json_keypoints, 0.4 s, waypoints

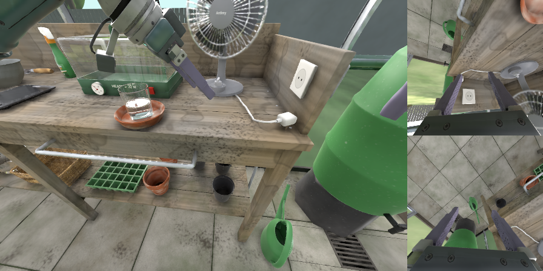R 348 5 190, 0 0 -100, 0 100 0, 80. L 338 315 131, 64 -8 -77, 14 99 2, 62. Camera 153 68 243, 48 61 -63, 79 -62 0
{"right": {"points": [348.3, 5.4, 310.4, 348.5, -44.6, 190.4, 348.5, 55.4, 190.4]}, "left": {"points": [261.3, 323.9, 223.3, 343.7, 355.3, 132.2, 331.9, 274.0, 130.6]}}

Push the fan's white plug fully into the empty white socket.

{"right": {"points": [348.6, 5.2, 310.6, 348.6, -44.7, 190.6, 348.6, 55.3, 190.6]}, "left": {"points": [402.3, 247.8, 210.7, 479.1, 260.9, 112.0, 454.6, 190.0, 112.1]}}
